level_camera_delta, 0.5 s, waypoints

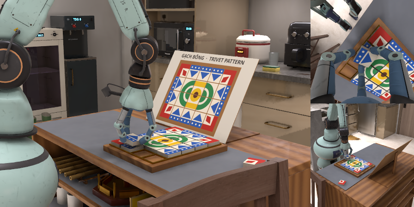R -70 346 1151, -17 98 7, 65 6 76, 47, tips 0 -28 145, 30 14 146, -30 14 146. Base. Camera 418, 0 21 98, 100 0 0

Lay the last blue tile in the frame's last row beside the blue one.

R526500470496520503485t500500500i492499498m507499498
